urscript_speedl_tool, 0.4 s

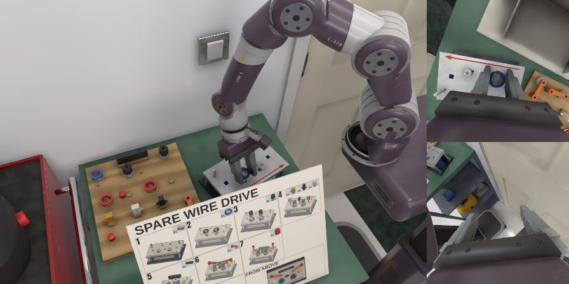R 679 696 861, -66 74 9, 23 9 97, 94. L 86 777 527, 22 93 -29, -80 0 -59, 34. Base. Camera 884, 0 77 63, 100 0 0

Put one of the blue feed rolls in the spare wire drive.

speedl(in_tool([0.001, 0.000, 0.000, 0.00, 0.00, 0.00]), a=5) # right
rq_move(0) # right
speedl(in_tool([-0.003, 0.003, 0.008, 0.00, 0.00, 0.00]), a=5) # left
rq_move(190) # left
set_base([0.000, 0.000, 0.000])
